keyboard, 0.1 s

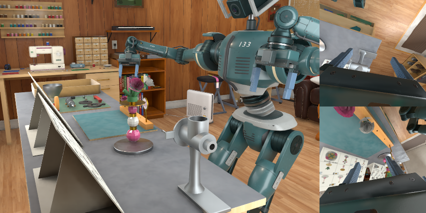R -168 241 1607, -5 77 -64, 100 0 -7, 73. L 319 178 880, -17 98 -10, 51 0 -86, 110. Base. Camera 467, 0 25 97, 100 0 0

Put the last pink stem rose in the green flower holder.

R> a6 f16 w23
